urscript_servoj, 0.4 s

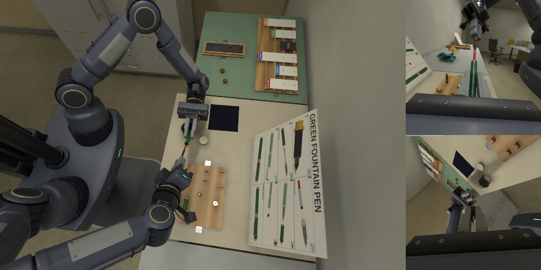R joints 10 31 24 104 32 45 -152, 452 4 243, 0 82 -58, -65 -44 -62, 8. L joints 27 51 3 97 57 84 30, 452 130 166, 0 -100 0, -100 0 0, 13. Torso joints 528. Base. Camera 575 -185 895, -9 40 -91, 99 14 -4
servoj([0.1765, 0.5490, 0.4107, 1.8106, 0.5560, 0.7933, -2.6556]) # right
rq_move(237) # right
servoj([0.4735, 0.8985, 0.0563, 1.6855, 0.9985, 1.4605, 0.5219]) # left
rq_move(226) # left
set_torso([0.528])
set_base([0.000, 0.000, 0.0000])

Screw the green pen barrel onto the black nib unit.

servoj([0.1632, 0.5652, 0.4149, 1.8142, 0.5582, 0.7673, -2.6535]) # right
rq_move(243) # right
rq_move(237) # left
set_base([0.000, 0.000, 0.0001])
